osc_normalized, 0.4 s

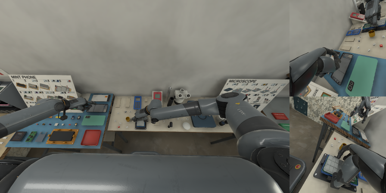R 386 39 31, -12 -2 -99, 13 99 -4, 30, tips 17 14 111, 27 77 111, 6 45 63, -14 43 56. L 424 416 140, 1 0 -100, -83 56 -1, 0, tips 35 -77 95, 30 -110 121, 6 -40 65, -13 -37 59. Base. Camera 121 1 757, 56 1 -83, 2 -100 0

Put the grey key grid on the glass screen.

[0.000, -0.004, 0.014, 0.000, 0.000, 0.000, 0.29, -0.002, -0.039, 0.012, 0.000, 0.045, 0.020, 0.000, -0.007, 0.049, 0.000, -0.011, 0.051, 0.000, 0.000, 0.000, 0.000, 0.000, 0.000, 1.00, 0.000, 0.000, 0.000, 0.000, 0.000, 0.000, 0.000, 0.000, 0.000, 0.000, 0.000, 0.000, 0.000, 0.000, 0.000]
